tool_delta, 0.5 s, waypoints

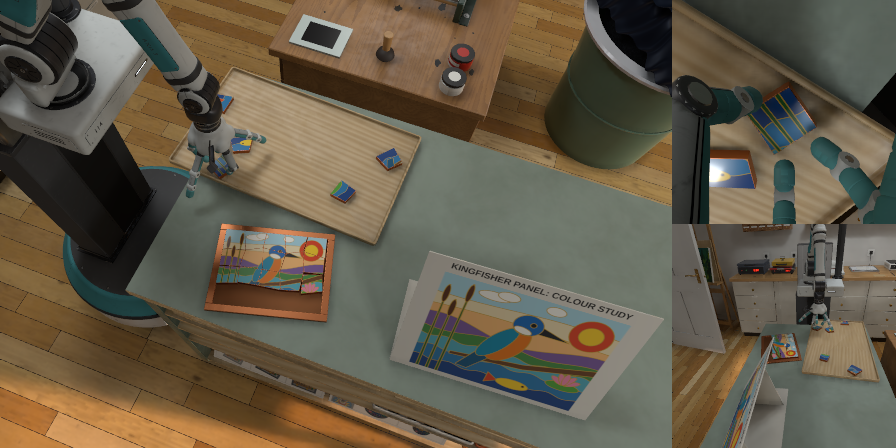R -242 1075 686, 0 100 0, -70 0 71, 52, tips 0 -39 147, 112 -36 129, 18 25 147, -19 27 147, -112 -36 129. Base. Camera 1113, 4 90 43, 100 -4 0

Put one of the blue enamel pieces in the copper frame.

R499500509500500500499t500500500i500500500m500500500r500500500 B500500500
